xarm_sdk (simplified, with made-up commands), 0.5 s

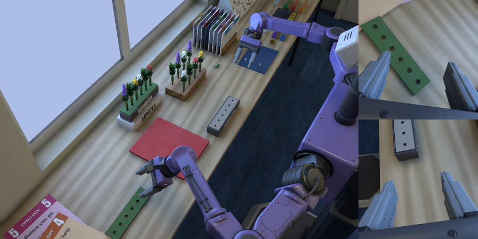R 550 -316 148, -5 71 -70, 100 7 0, 61. L 529 470 159, 56 42 -72, 71 -69 16, 74. Base. Camera 75 909 1225, 37 -54 -76, -82 -57 1
right.set_servo_cartesian([550.1, -316.1, 147.7, -179.8, -45.5, 94.0])
right.set_gripper_position(548)
left.set_servo_cartesian([529.5, 469.6, 159.1, 167.7, -42.8, 54.4])
left.set_gripper_position(669)
base.move(0.0, 0.0, 0.0)

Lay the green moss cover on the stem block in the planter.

right.set_servo_cartesian([550.4, -316.2, 147.6, -179.9, -45.5, 94.1])
left.set_servo_cartesian([542.0, 506.9, 116.9, 174.3, -42.5, 74.0])
